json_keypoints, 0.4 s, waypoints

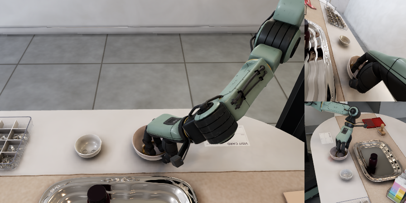R 507 411 32, 4 -4 -100, 74 -67 6, 16, tips 20 35 148, 31 73 148, 2 66 148, -14 51 69. Camera 495 883 674, 6 -73 -68, -100 -8 0
{"arm": {"points": [501.8, 416.1, 151.5, 493.3, 423.3, 30.6, 520.1, 399.1, 32.7], "thumb": [20.0, 34.5, 148.1], "index": [30.8, 73.4, 148.2], "middle": [2.3, 66.2, 148.2], "ring": [-14.1, 51.4, 69.0]}}

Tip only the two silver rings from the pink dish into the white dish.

{"arm": {"points": [502.1, 416.3, 151.9, 482.9, 433.1, 30.3, 530.8, 389.9, 34.0], "thumb": [19.5, 24.7, 148.2], "index": [31.3, 89.8, 149.3], "middle": [6.4, 87.6, 149.7], "ring": [-13.1, 48.8, 78.5]}}
